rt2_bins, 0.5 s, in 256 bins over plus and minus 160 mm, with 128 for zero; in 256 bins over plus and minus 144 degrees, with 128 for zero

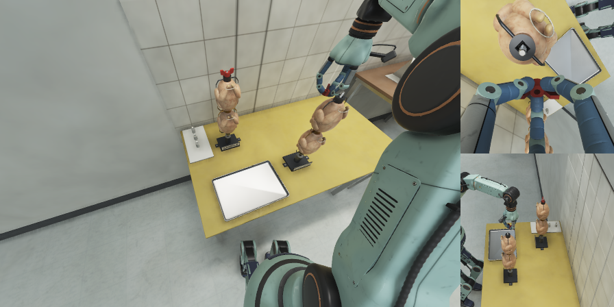R 503 -117 451, -6 3 -100, -61 79 6, 13, tips 0 -13 146, 10 7 146, -16 9 146. Base. Head 0 56. Camera 46 210 755, 56 0 -83, 0 -100 0

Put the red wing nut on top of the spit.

0 127 95 150 127 125 143 255 128 128 128 128 128 128 128 128 128 128 128 128 128 128
